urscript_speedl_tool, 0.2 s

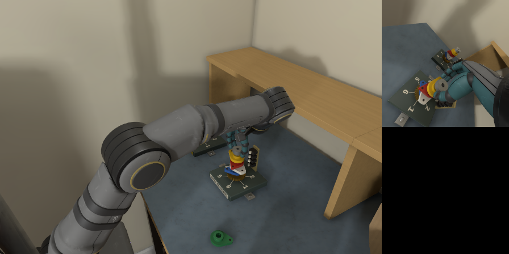R 111 459 570, 0 100 0, -42 0 91, 36, tips 13 15 105, 20 63 105, 6 63 105. Base. Camera 584, -2 55 83, 100 4 0

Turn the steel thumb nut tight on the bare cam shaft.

speedl(in_tool([-0.001, -0.005, 0.002, 0.00, 0.02, -1.55]), a=5)
rq_move(142)
set_thumb([0.000, 0.000, 0.000])
set_index([0.000, 0.000, 0.000])
set_middle([0.000, 0.000, 0.000])
set_base([0.000, 0.000, 0.00])
